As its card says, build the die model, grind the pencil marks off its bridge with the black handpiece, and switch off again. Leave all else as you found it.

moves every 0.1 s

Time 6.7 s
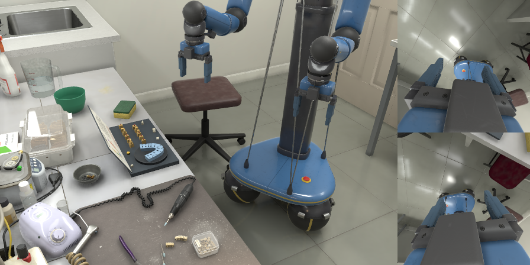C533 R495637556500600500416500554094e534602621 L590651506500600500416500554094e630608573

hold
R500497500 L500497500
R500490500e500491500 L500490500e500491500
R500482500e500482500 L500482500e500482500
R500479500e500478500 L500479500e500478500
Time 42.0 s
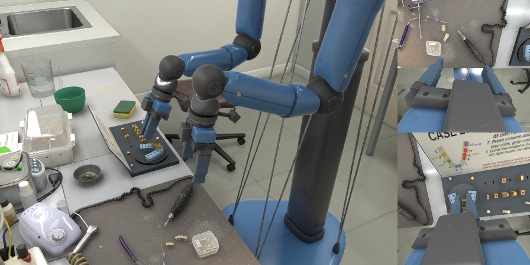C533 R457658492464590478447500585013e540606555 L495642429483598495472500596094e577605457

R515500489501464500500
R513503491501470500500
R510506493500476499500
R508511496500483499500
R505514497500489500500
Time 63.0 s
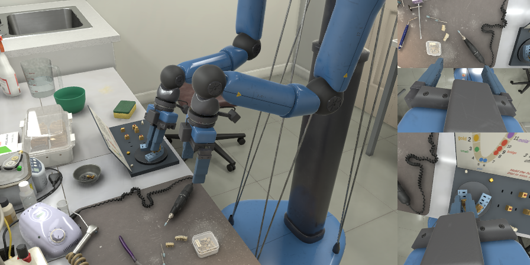C533 R461666486470590470427499568013e540606556 L495642429483598495472500596094e577605457

R500506501
R501506501
R501507501
R501507502
R501508502
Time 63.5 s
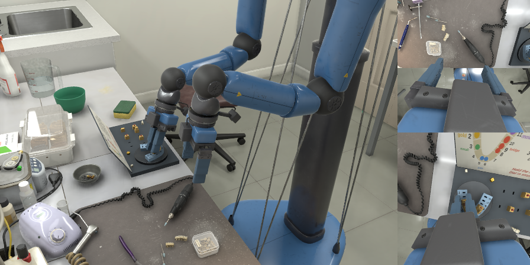C533 R461668486469590469427499568013e540606556 L495642429483598495472500596094e577605457

hold
R501509502
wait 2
R501505501
R500501500501500500510
R500501500501500500507
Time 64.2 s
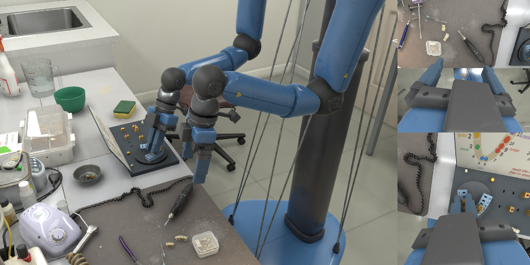C533 R461668486469590469427499568013e540606556 L495642429483598495472500596094e577605457

hold
R500500500
hold
hold
hold
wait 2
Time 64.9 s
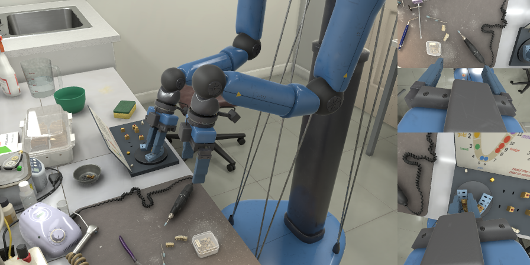C533 R461668486469590470427498568020e540606556 L495642429483598495472500596094e577605457

R500495500
R500490500
R498487503500497499500
R495487506500492499500
R487490513500482500500
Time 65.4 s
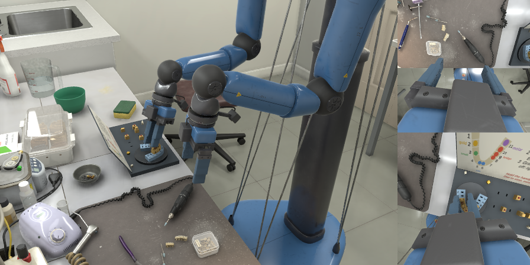C533 R460663488472590468423499564020e540606556 L495642429483598495472500596094e577605457

R480494521500472500500
R475498527500466499500
R473500530500462499500
R472500531500461500500
R473500531501462500500
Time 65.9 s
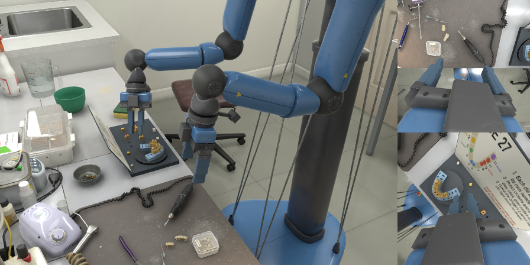C533 R447661502497590457400500506020e524604552 L495642429483598495472500596094e577605457

R477501528501465500500
R480504524501470500500
R486509518500479500500
R491512512500487500500
R496511506501493500500
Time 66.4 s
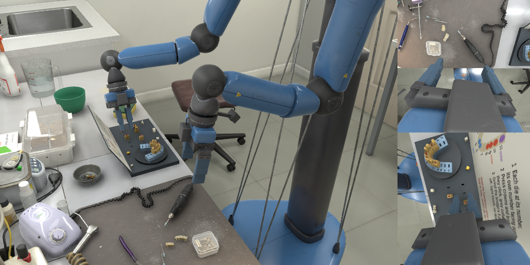C533 R437666514519590461410500457020e504598551 L495642429483598495472500596094e577605457

R498507502
R500503500
R500500500500500501500
R500500500
hold
hold
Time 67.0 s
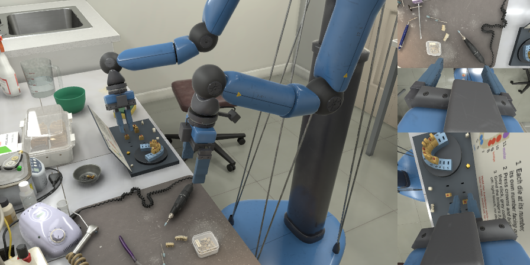C533 R436667515518591462410500456020e503597551 L495642429483598495472500596094e577605457

R500504500
R500508500
R500510500
R500511501
R500509501
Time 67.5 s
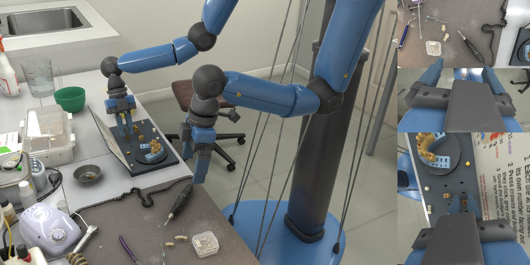C533 R436672515519591462410500456020e501596550 L495642429483598495472500596094e577605457

R500506500
hold
hold
R500500500500500500490
R500500500
hold
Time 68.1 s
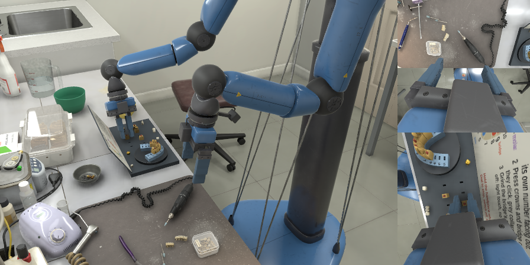C533 R436673515519591462410500456020e501596550 L495642429483598495472500596094e577605457

hold
R500499500500500500495
hold
hold
hold
R500494500
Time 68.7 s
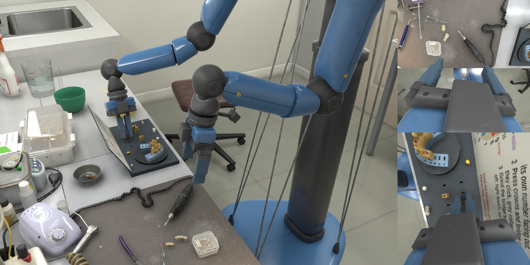C533 R436673515519591462410500456013e500596550 L495642429483598495472500596094e577605457

R501487500
R501481500
R501477499500501500500
R502476495500505500500
R507478489500512500500
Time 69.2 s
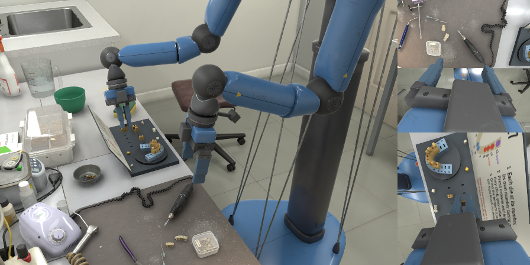C533 R437662513516591461408500462013e505598551 L495642429483598495472500596094e577605457

R514485480500522500500
R519491472500531500500
R521496468500537500500
R523498466499540500500
R523500467499540500500
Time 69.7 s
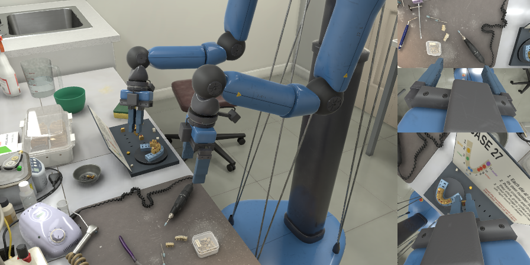C533 R448658497489591460403500525013e526605551 L495642429483598495472500596094e577605457

R521500469499538500500
R519502473499535500500
R517506477499530500500
R513511483500522500500
R508514489500514500500
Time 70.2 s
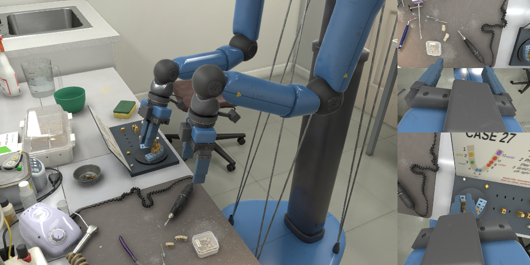C533 R457661484469591471430499572013e536606553 L495642429483598495472500596094e577605457

R504512494499508500500
R501508498
hold
hold
hold
hold
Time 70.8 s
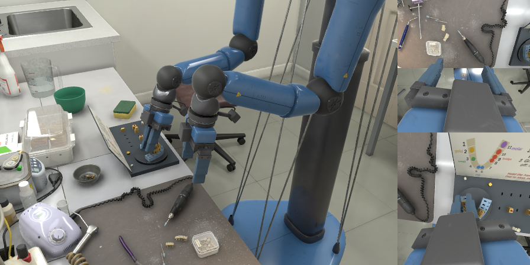C533 R458664483468590472434500575013e536606553 L495642429483598495472500596094e577605457

R501500501501500500500
R501501501
R502502501501499501500
R502502501502499501500
R501502501
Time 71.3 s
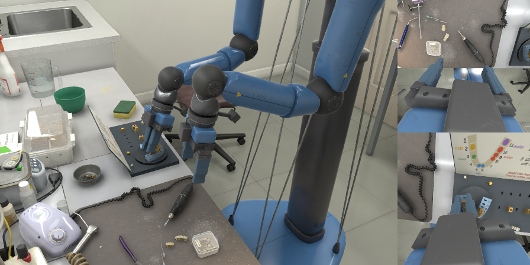C533 R458665484467591473433498574013e537606553 L495642429483598495472500596094e577605457

R500504501
R500505501
R501506500
R501507501
R501507502
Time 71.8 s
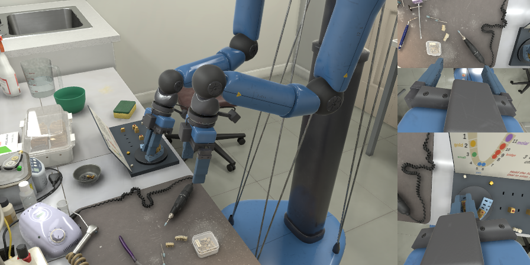C533 R458668484467591473433497574013e537606553 L495642429483598495472500596094e577605457

R502507502
R502507502
R502508502
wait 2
R501504501
R500501500501500499510
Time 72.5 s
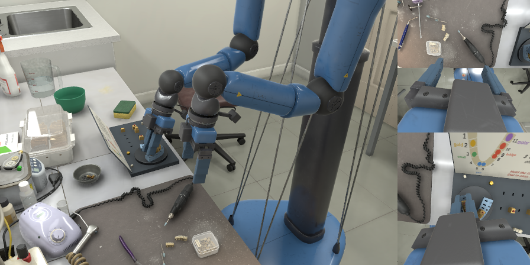C533 R458668484467590473433497574013e537606553 L495642429483598495472500596094e577605457

R500500500500500499506
R500500500500500500500
hold
hold
hold
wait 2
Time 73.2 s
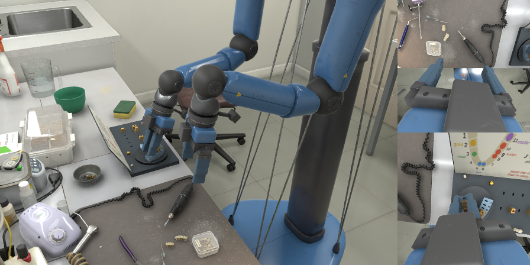C533 R458668484467591473433497574019e537606553 L495642429483598495472500596094e577605457

R500495500
R500490501
R499487504500496500500
R497487509500491500500
R492490520500481499500
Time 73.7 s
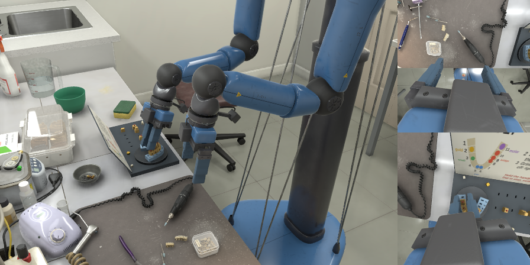C533 R458663485468591472430497571019e537606554 L495642429483598495472500596094e577605457

R488495531500471499500
R486498537499466499500
R486499539500464499500
R485500541500462500500
R484500543500460500500
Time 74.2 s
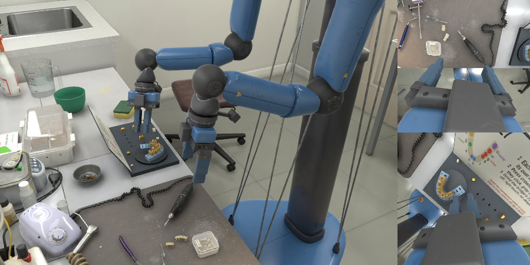C533 R450661506494591458401499514019e530606554 L495642429483598495472500596094e577605457

R485501542500462499500
R487503538501467499500
R491507529501474500500
R494512520501482500500
R497512511501490500500
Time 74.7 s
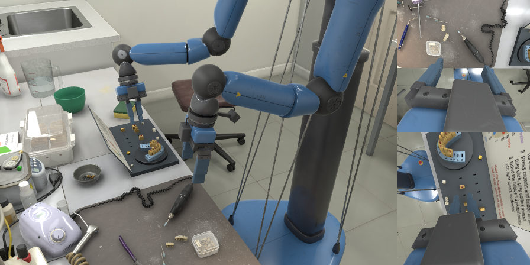C533 R444664523517590460408500462019e513601555 L494642429483598495472500596094e577605457

R499509504
R500505500
R500502500
hold
hold
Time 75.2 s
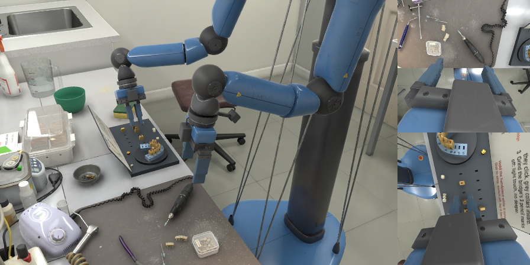C533 R443667525519591462410500457019e511601555 L495642429483598495472500596094e577605457

R500504500
R500508501
R500510501
R500511501
R499509500
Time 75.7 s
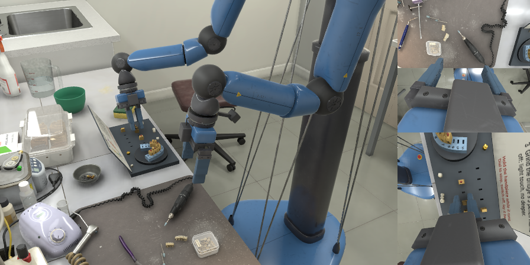C533 R443672525519591462410500457019e510601555 L495642429483598495472500596094e577605457

R500505500
R500502500
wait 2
R500499500500500500490
hold
R500500500
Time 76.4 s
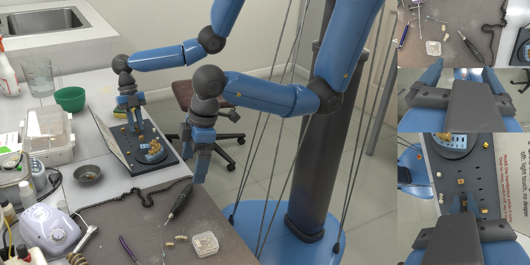C533 R443673525519591462410500457016e510600555 L495642429483598495472500596094e577605457

hold
hold
hold
R500494500500500500496
R500487500500500500504
R501480500
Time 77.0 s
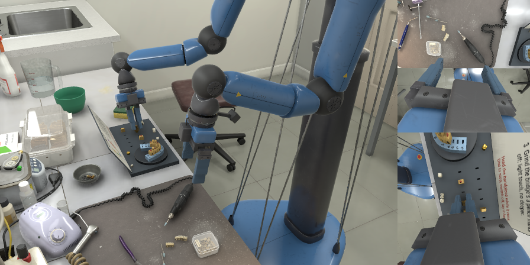C533 R443670525518591462410500457013e510601555 L495642429483598495472500596094e577605457

R501476499
R502476493500505500500
R504479485500513500500
R508485472500523500500
R511491461500533500500
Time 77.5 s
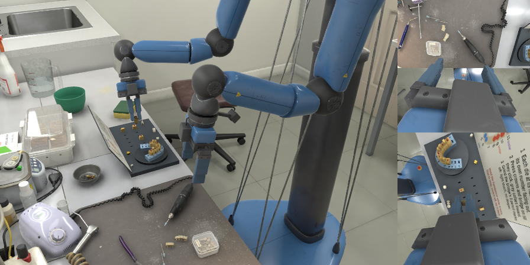C533 R445659518510591460403500475013e518603554 L494642429483598495472500596094e577605457

R512496455500539500500
R513499453499541500500
R512500455499539501500
R512500458499538501500
R511502462499535500500
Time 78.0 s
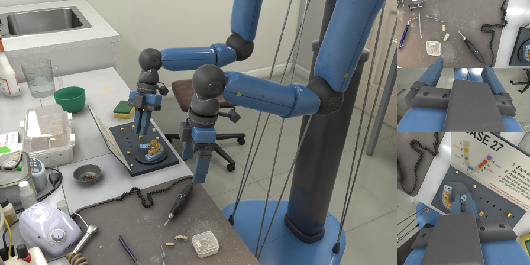C533 R452658494480591463412499547013e534606553 L495642429483598495472500596094e577605457

R509505467499531500500
R507510475500524500500
R505514484500516500500
R503512492499508500500
R501508497499503500500
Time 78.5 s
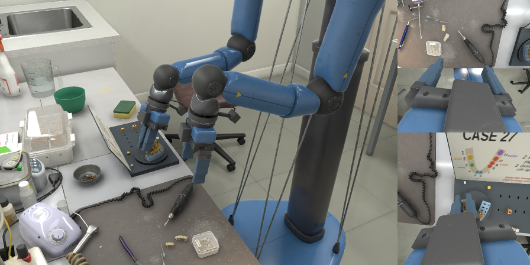C533 R455663482467591473436500577013e534606551 L495642429483598495472500596094e577605457

hold
hold
hold
R501501501
hold
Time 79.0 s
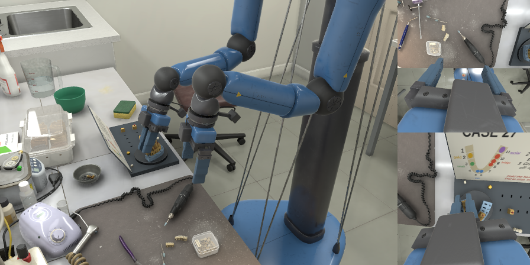C533 R456665482467591473437500577013e534606551 L495642429483598495472500596094e577605457

R501501501
R502502502500499500500
R501503501
R500504500500500500490
R500505500
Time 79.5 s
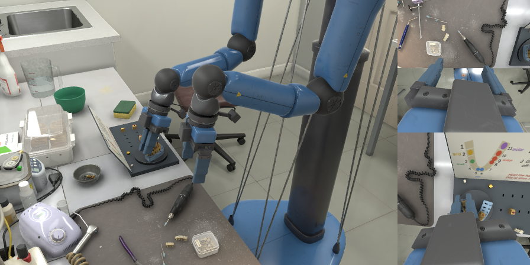C533 R456666482467591473436500577013e535606551 L495642429483598495472500596094e577605457

R500506500
R501506501
R501506501
R501507501
R501508502
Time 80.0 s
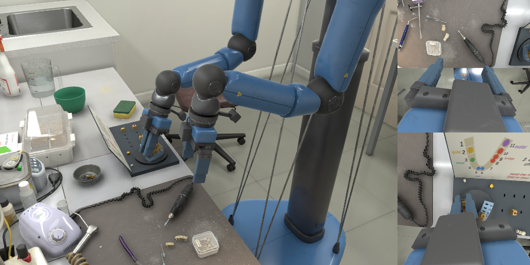C533 R456667482467590472436500577013e535606551 L495641429483598495472500596094e577605457

R501509502
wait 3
R501510502
R502511502
R502513503
R502514503
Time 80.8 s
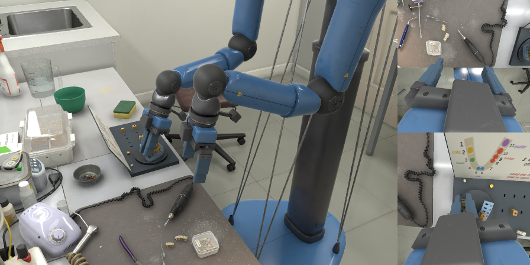C533 R456667482466590472436500577013e535606551 L495641429483598495472500596094e577605457

hold
hold
R501508502
R501502501502500499510
R500500500501500499507
hold
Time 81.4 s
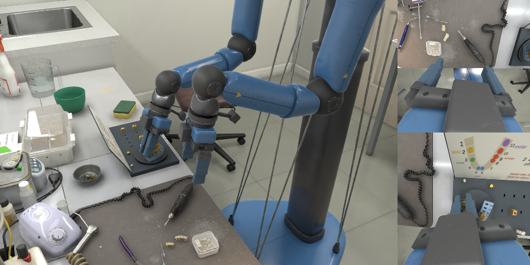C533 R456668482467590473436500577013e535606551 L494642429483598495472500596094e577605457

hold
hold
hold
hold
hold
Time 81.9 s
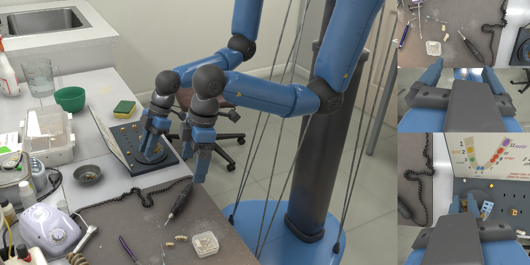C533 R456668482467590473436500577020e535606551 L495642429483598495472500596094e577605457

R500495500
R500490501500499500500
R498487505500496500500
R494487510500491500500
R487491521500481500500
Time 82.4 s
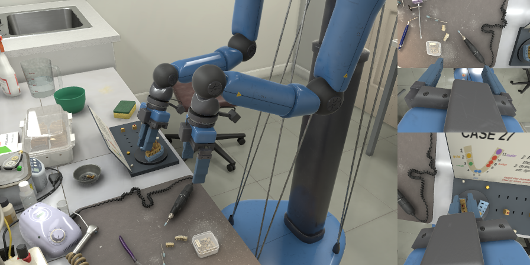C533 R455663484468590471433500574020e535606552 L495642429483598495472500596094e577605457

R481495531500471500500
R477498537500466500500
R476500540501463500500
R475500543501461500500
R474500545500459500500
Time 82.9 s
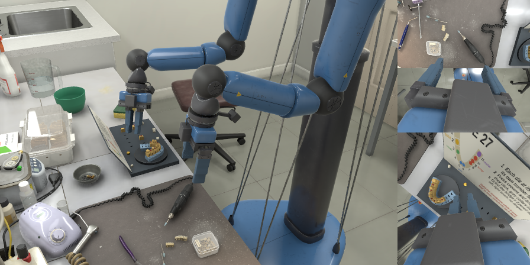C533 R442661505493591458401500517020e523604552 L495642429483598495472500596094e577605457

R475500544500461500500
R478502541501465500500
R483507532501473500500
R488512521501481501500
R494513512501489501500
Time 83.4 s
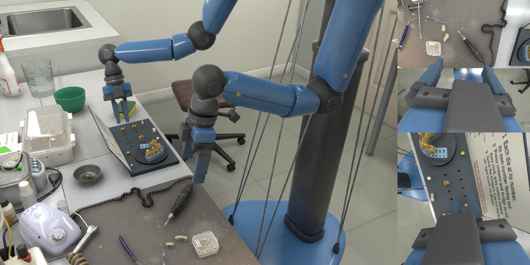C533 R432664524517590461408500460020e500596554 L494642429483598495472500596094e577605457

R498509505
R500505501500499500500
hold
hold
hold
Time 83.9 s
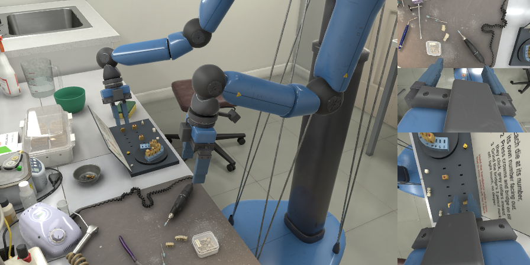C533 R431667526519590462410500456020e497594554 L495642429483598495472500596094e577605457

R500504501
R499508501
R499511501
R500511501
R500509501
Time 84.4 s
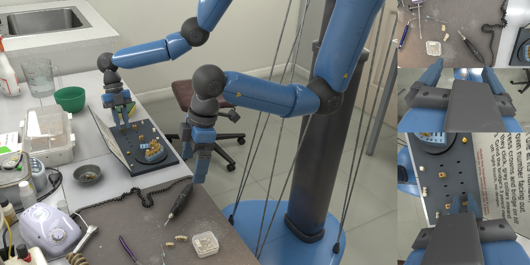C533 R431672526519590462410500456020e496593554 L495642429483598495472500596094e577605457

R500505500
R500502500
hold
hold
R500500500500500501490
hold
